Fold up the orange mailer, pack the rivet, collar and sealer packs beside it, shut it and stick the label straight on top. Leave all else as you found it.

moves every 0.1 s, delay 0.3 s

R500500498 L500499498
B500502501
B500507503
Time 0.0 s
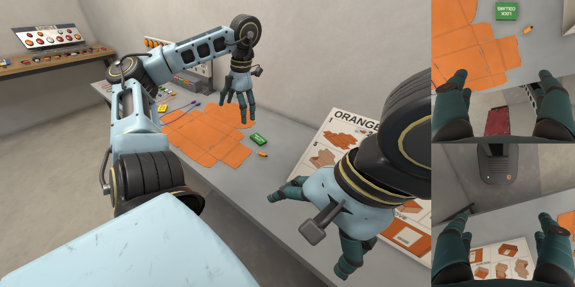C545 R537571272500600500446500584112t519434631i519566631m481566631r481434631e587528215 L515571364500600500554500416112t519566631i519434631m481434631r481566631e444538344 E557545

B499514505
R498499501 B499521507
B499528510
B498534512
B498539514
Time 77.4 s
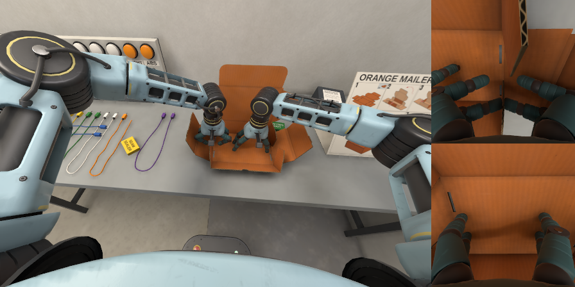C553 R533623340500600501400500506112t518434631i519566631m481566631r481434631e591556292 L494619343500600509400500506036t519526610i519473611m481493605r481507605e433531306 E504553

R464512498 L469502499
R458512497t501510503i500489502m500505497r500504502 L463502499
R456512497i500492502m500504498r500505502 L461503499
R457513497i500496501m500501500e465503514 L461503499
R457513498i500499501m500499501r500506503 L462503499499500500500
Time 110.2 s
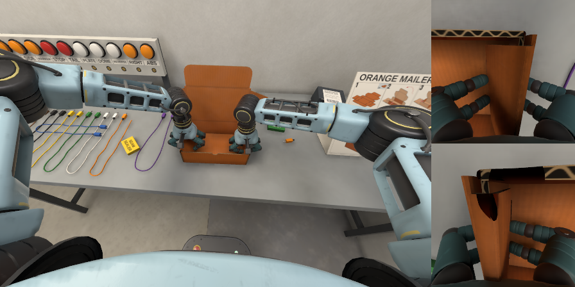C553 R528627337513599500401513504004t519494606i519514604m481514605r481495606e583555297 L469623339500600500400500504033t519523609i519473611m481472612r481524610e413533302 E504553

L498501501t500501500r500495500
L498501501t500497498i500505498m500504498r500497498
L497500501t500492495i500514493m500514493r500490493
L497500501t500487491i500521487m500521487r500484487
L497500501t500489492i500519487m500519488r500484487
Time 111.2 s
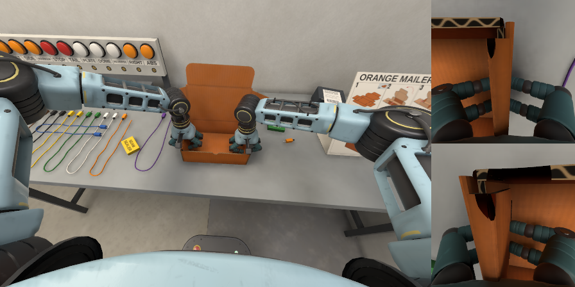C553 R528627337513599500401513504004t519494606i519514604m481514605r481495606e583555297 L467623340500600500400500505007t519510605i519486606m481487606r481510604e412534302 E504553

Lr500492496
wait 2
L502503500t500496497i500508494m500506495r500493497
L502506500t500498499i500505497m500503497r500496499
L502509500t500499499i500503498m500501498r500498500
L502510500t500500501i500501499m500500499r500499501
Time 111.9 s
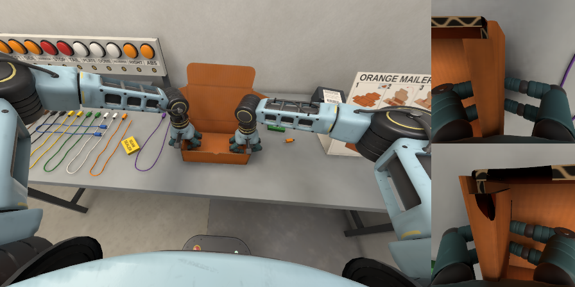C553 R528627337512599500401512504004t519494606i519514604m481514605r481495606e584555297 L467624340500600500400500505004t519507604i519487606m481487606r481507603e411534301 E504553

L502510500500500502500i500501499m500499500r500500501
L502510500500500504500i500500499r500500501
L502511500500500505500t500500499m500499500r500500501
L502513500500500506500i500500501r500501501
Lt500498501i500503499m500503499r500497500
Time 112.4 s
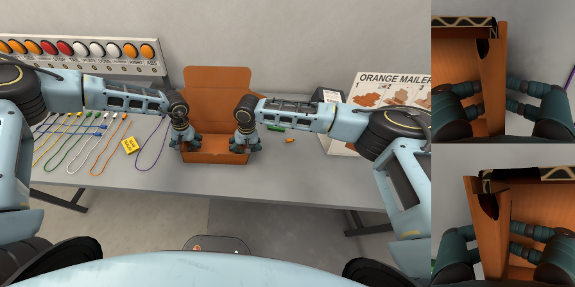C553 R528627337514599500401514504004t519494606i519514604m481514605r481494606e583555297 L467626340499600501400499505006t519508605i519485606m481485606r481508605e412535302 E504553

hold
Li500503499
hold
hold
L503511500500500503500t500496498i500507496m500506496r500493496
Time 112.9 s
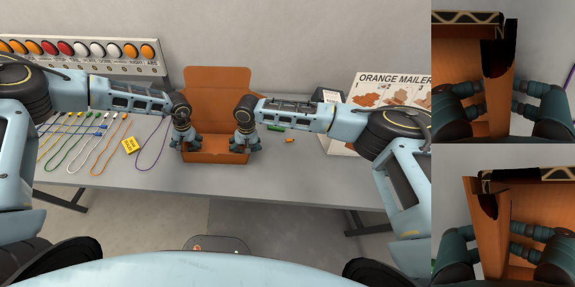C553 R528627337514599500401514504004t519494606i519514604m481514605r481494606e583555298 L467627341496600501400496505005t519507606i519486606m481486606r481508605e414535304 E504553

L503512500500500505500t500492495i500513491m500512491r500488491
Lt500492494i500514490m500513490r500487490
L503513500499500506500
L503513500499500506500
L503513500500500507500
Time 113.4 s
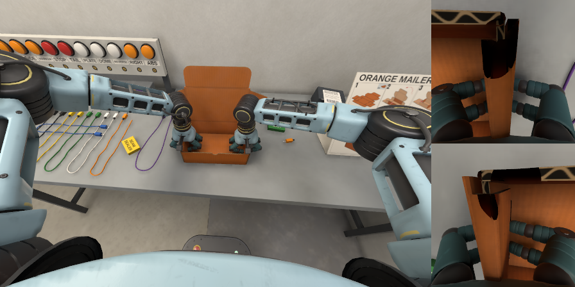C553 R528627337514599500401514504004t519494606i519514604m481514605r481494606e583555298 L467627341495600501400495504003t519506605i519487606m481487606r481506605e415535304 E504553

L503514500500501507500
L503514500500501508500
hold
L503515500499500507500
hold
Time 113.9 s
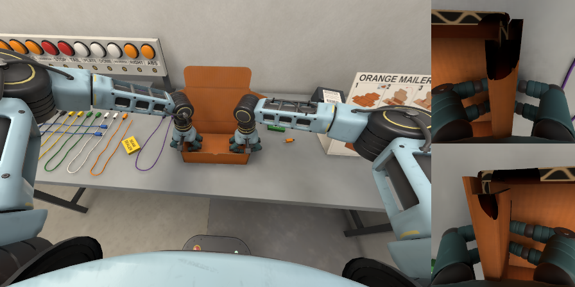C553 R528627338514599500401514504004t519494606i519514604m481514605r481494606e583555298 L467627341493600501400493505003t519506605i519487606m481487606r481506605e416535304 E504553

hold
hold
R502502502500500500500
hold
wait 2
R502502502
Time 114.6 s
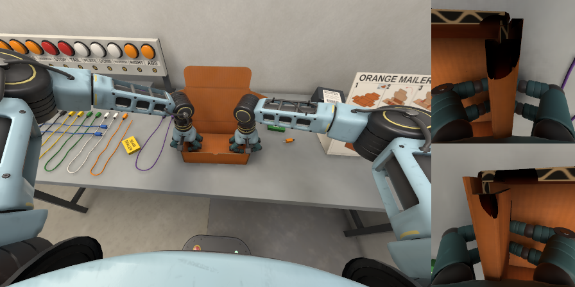C553 R528627338515599500401515504004t519494606i519514605m481514605r481494606e583555298 L467627341493600501400493505003t519506605i519487606m481487606r481506605e416535304 E504553

hold
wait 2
Rt500505496i500493495m500491494r500509492 Lt500495496i500510493m500509493r500491493
Rt500501499i500498499m500497499r500503498 Lt500499499i500503498m500503498r500497498
Rt500499500i500501500m500501500r500499500 Lt500501500i500499500m500499500r500501500
R501502502499500500500t500497500i500503500m500503500r500497500 Lt500503500i500497500m500497500r500503500
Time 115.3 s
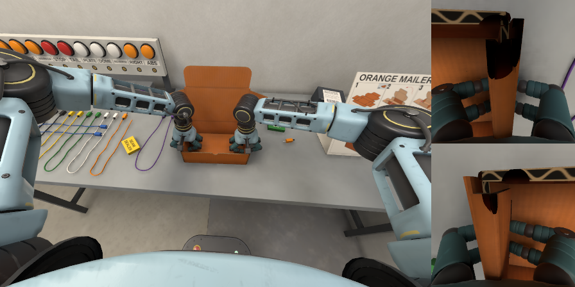C553 R528626337515599500401515504004t519494606i519514605m481514606r481494606e583555298 L466627341493600501400493505003t519506605i519486606m481487606r481506605e416535304 E504553

Rt500494500i500505500m500505500r500494500 Lt500507500i500495500m500495500r500507500
Rt500487501i500510504m500510503r500486501 Lt500513502i500491502m500490502r500514502
Rt500488502i500508504r500487501 Lt500512503m500492503r500513503
R502502501t500493502i500503503m500504502r500492502 Lt500507502i500497502m500498502r500508502
R501501500500500501500i500498501m500498501r500497501 L501511499t500502502i500501502r500503502
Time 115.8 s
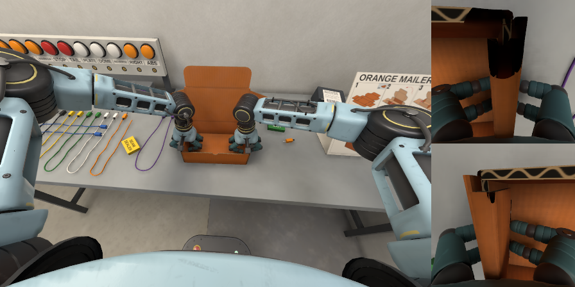C553 R528626337515599500401515504013t519489607i519518606m481518606r481489607e582555298 L466627341492600501400492505013t519511606i519482606m481482606r481511606e416534304 E504553

R501496499500500504500m500497500 L502501498499500503500m500502502
R501487498500500505500 L502487498499500501500
R501470497500500507500m500499500 L503469498499500499500
R500454495501500507500 L502452496500500496500
R499445495501501507500 L501443495500500494500
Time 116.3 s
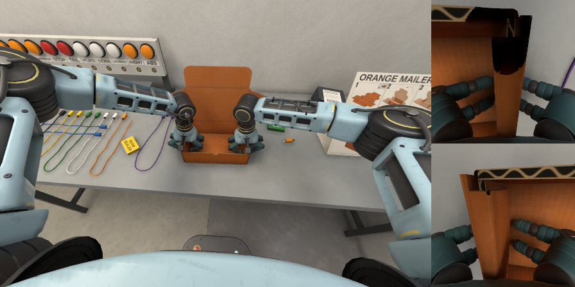C553 R528625336512599500401512504026t519479609i519521609m481522609r481479609e584554296 L467626340491600500401491505025t519521609i519479609m481479609r481521609e416534303 E504553

R498446495500501507500 L501444495500500494500t500501500
R498455498500500506500e507482495 L501454497499500495500
R499467499500500504500 L501466498499500496500
R500480499 L501480499
hold
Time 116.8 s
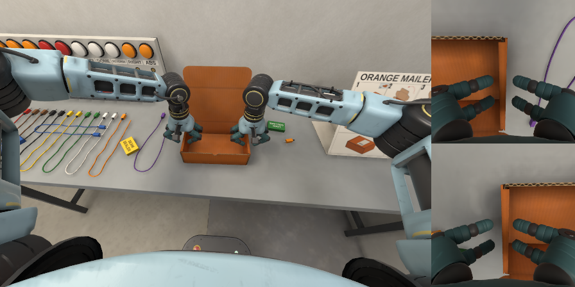C553 R527607335503600500400503505026t519479609i519521609m481521609r481479609e589548293 L467608338497600501400497505025t519521609i519479609m481479610r481521609e409526297 E504553

R500496499500500501500
R500499499
hold
hold
hold
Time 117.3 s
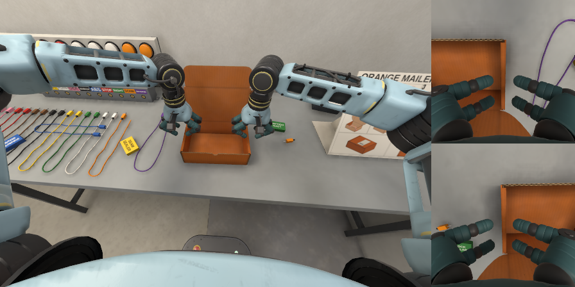C553 R527600335500600501400500505026t519479609i519521609m481521609r481479609e590545292 L468600338500600500400500505026t519521609i519479609m481479610r481521609e407525295 E504553

hold
R500500498 L499500498
L499500497
hold
hold
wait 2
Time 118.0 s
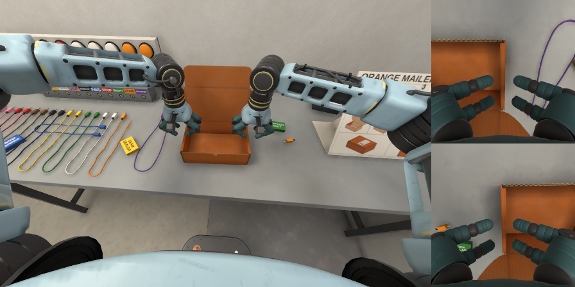C553 R527600335500600501400500505026t519479609i519521609m481521609r481479609e590545291 L467601338500600500400500505026t519521609i519479609m481479610r481521609e407524295 E504553

Lt500502503i500498503m500497503r500502503
Lt500512514i500487514m500487514r500512514
Lt500527520i500471521m500471521r500529521
Lt500535517i500461517m500461517r500539518
Lt500529508i500467508m500467508r500533509
Li500480502
Lt500508500
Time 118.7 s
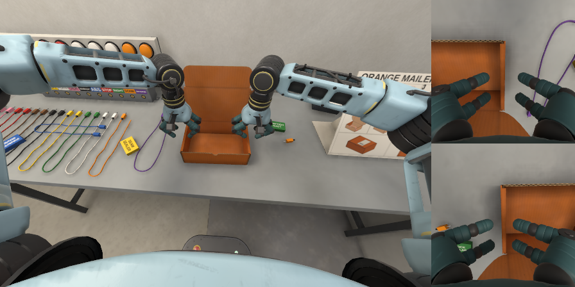C553 R527600335500600501400500505026t519479609i519521609m481521609r481479609e590545291 L467601338500600500400500505064t519541627i519461627m481461627r481539626e407524295 E504553

hold
hold
Rt500497504i500502504m500502504r500498504
Rt500487514i500513514m500512514r500487514
Rt500473520i500529521m500529521r500471521
Rt500465517i500539518m500539518r500461518
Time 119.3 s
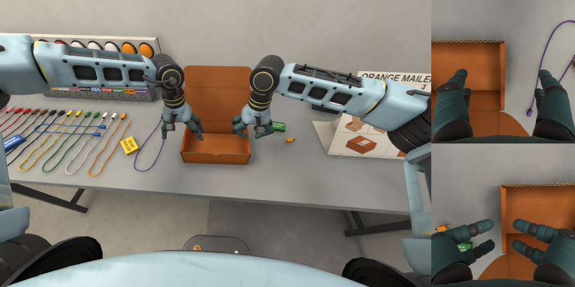C553 R527600335500600501400500505027t519479610i519521610m481522610r481479610e590545291 L467601338500600500400500505112t519566631i519434631m481434631r481566631e407525295 E504553

Rt500471508i500533509m500533509r500467509
R500500499
Rt500492499
hold
Rt500499500i500499500m500499500r500501500 L500499499t500499500i500501500m500502501r500499500
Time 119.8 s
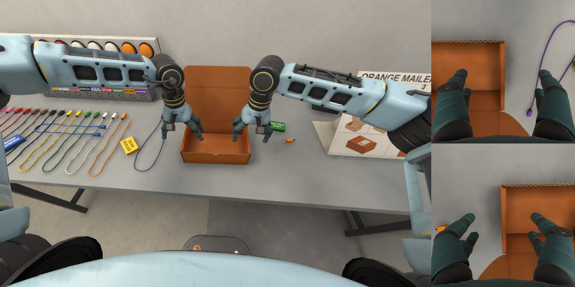C553 R527600335500600501400500505110t519438631i519563632m481563632r481437631e590545291 L467601338500600500400500505112t519566631i519434631m481434631r481566631e407525295 E504553

R508498498500501500500t500508500i500489500m500489500r500511500 L491497500500497500500t500488500i500512500m500513501r500488500
R519496496500502500500t500504501i500497501m500497501r500503501 L477494500500492500500m500513500
R535494493500503500500t500506501i500492502m500492502r500508502 L457492498500486500500t500490499i500510499m500511499r500489499e472498481
R549492489500504500500t500504499i500497499m500497499r500503499 L439493494500480500500t500490499i500510499m500510499r500489499e459503471
R560492494500506500500i500499499m500498499r500502499 L427496496500476500500t500489500i500511500m500511500r500489500e452515467
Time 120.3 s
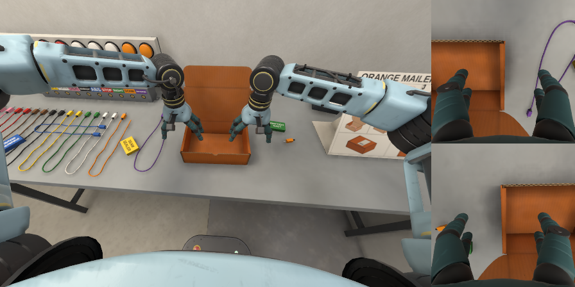C553 R528600334500600501400500505105t519439631i519560632m481560632r481440632e592545290 L466600338500600500400500503103t519559632i519440632m481441632r481560632e405524294 E504553

R566493504499507499500t500503499i500500498m500499498r500501498 L422500503500473500500t500489500i500512500m500511500r500488500e454526468
R566497522499507499500i500498499m500498499r500502499 L419503508500472501500t500498500i500504500m500505500r500495500e460530470
R563502540499506499500t500506501i500494501m500494501r500507501 L417506509500471501500t500494500i500510500m500510500r500490500e466529470
R551506557500506499500t500501500i500499500m500499500r500501500 L418510506500471501500t500498500i500502500m500502500r500497500e470529470
R536509570500505499500t500499500i500499500 L422513503500473501500t500493500i500509500m500509500r500491500
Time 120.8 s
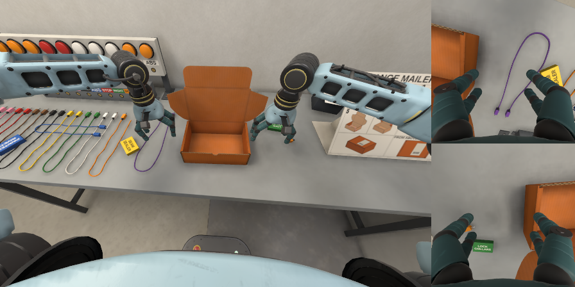C553 R549597334499600501401499512097t519445631i519557631m481556631r481443631e605545280 L440598338501600500404501473070t519543631i519456631m481457631r481543631e387531281 E504553

R521512571501505499500 L436518501500478501500t500500499i500500499m500499500r500501500
R510515563501504499500r500499500 L457523500500485501500t500501500i500499500
R505519546 L476521499
R503522528502502499500 L490513499i500499500
R502520513 L497505498500499501500
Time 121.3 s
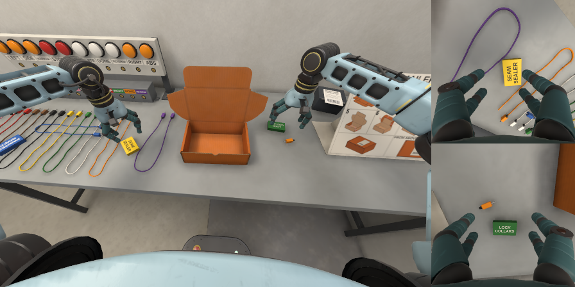C553 R566601358499600499402500520093t519446631i519554631m481555631r481446631e594548289 L410604341501600500419501441060t519539631i519462631m481463631r481537631e378541270 E504553

hold
hold
hold
hold
hold
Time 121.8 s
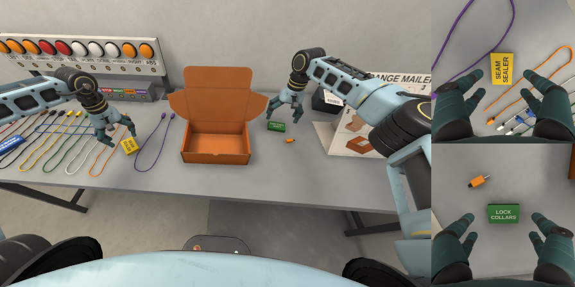C553 R567608368500600500402500522093t519445631i519554631m481555631r481445631e587551294 L406608340500600500422500437064t519540631i519460631m481460631r481539631e377542270 E504553

hold
L501499499
hold
R501499499 L502498499
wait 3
R500501498 L500501499
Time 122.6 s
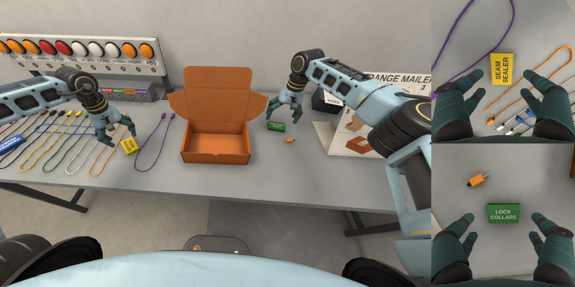C553 R567608368500600500402500522093t519445631i519554631m481555631r481445631e587551294 L406608340500600500422500437064t519540631i519460631m481460631r481539631e377542270 E504553

R500510498 L501510499
R501521498 L501521499
R501528498 L502528499
R501531498 L502530499e502509506
R501528498 L501527499e502513507
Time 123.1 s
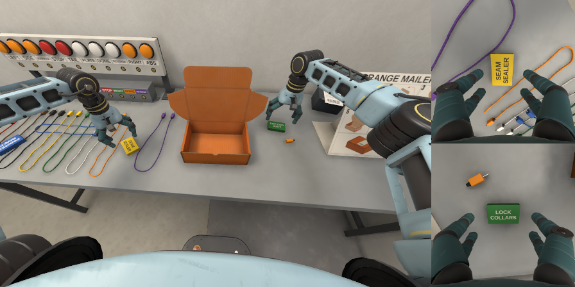C553 R567611368500600500402500522093t519445631i519554631m481555631r481445631e587552294 L407611341500600500422500437064t519540631i519460631m481460631r481539631e377542271 E504553

R500523498 L500523499
R500515498 L500515498
hold
hold
hold
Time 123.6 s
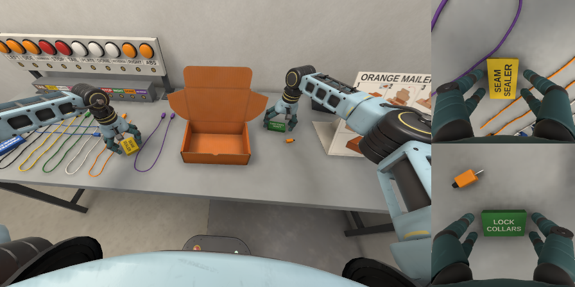C553 R567622368500600500402500522093t519445631i519554631m481555631r481445631e586557294 L407622340500600500422500437064t519540631i519460631m481460631r481539631e378546272 E504553

hold
Rt500506500i500495500m500494500r500506500 Lt500494500i500506500m500506500r500494500
Rt500512500i500489500m500488500r500512500 Lt500488500i500512500m500512500r500488500
Rt500512500i500489500m500488500 Lt500488500i500512500m500512500r500488500
Rt500512500i500489500m500488500r500511500 Lt500488500i500512500m500512500r500488500
Rt500505500i500489500m500489500r500511500 Lt500498499i500504499m500504499r500496499
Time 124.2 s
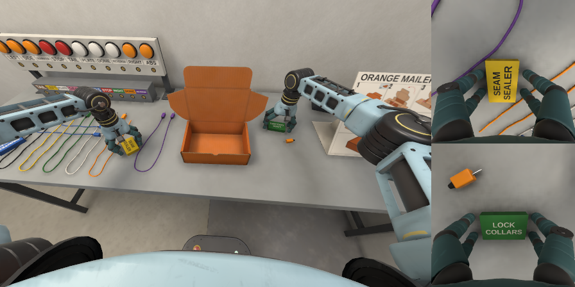C553 R567622368500600500402500522083t519451631i519550632m481550631r481450631e586557294 L407622340500600500422500437054t519535631i519465631m481465631r481535631e378547272 E504553

Ri500495500m500495500r500504500 Lt500494498i500511497m500511497r500489497
Rt500508500i500489500m500488500r500510500 Lt500490497i500517495m500517495r500483495
Rt500512499i500483499m500482499r500516499
R501498498 L501498499r500484496
R501493498r500516499 L501493499i500515497
R500486498i500483499e499490502 L501487499
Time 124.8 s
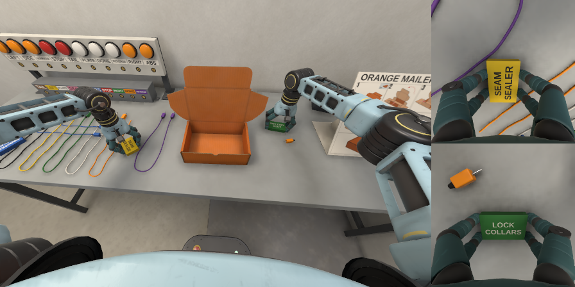C553 R567622368500600500402500522070t519458631i519544631m481543631r481457631e586557294 L407622340500600500422500437044t519530631i519470631m481470631r481530631e378547272 E504553

R500475498500499500500e500485501 L501477499
R500465496500496500500e503483499 L503468498500501500500
R498459488500486500500 L515459496500505500500
R496459478500474500500 L531455493500510501500
R499466470500465500500 L550458491500515501500
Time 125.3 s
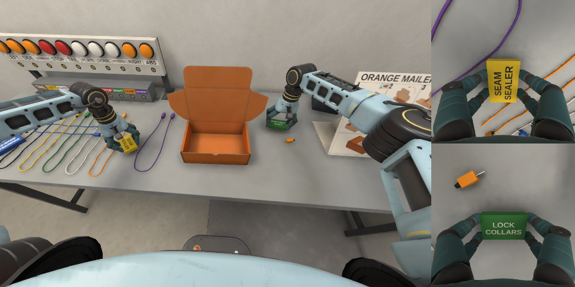C553 R567615368500600500402500521069t519459631i519544631m481543631r481458631e587553293 L407616340500600500422500437044t519530631i519470631m481470631r481530631e377545271 E504553

R503474465500460500500 L564465489500519500500
R503480460499458500500 L572473489499521500500e521481528
R498483457499457500500 L576478489499522500500e527478532
R491484455499457500500 L577483491500520500500
R484485455499457500500e519493481 L578488493500519499500
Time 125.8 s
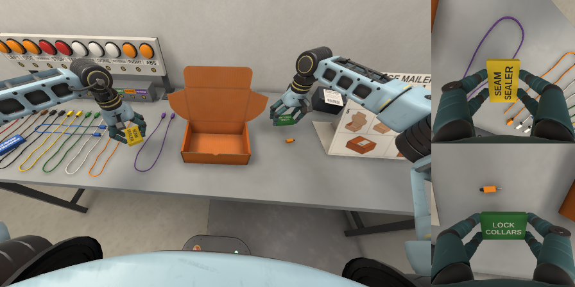C553 R566602357500600501403501476069t519459631i519544631m481543631r481458631e598548286 L426601338500600500411500454044t519530631i519470631m481470631r481530631e381540276 E504553

R478484458499457500500 L580493496500517499500
R474485463499457500500 L580497499500516499500
R472485470499457500500 L581499501500515499500
R472485475499457500500 L581500502500515499500
R476485475499459500500 L581500502500515499500
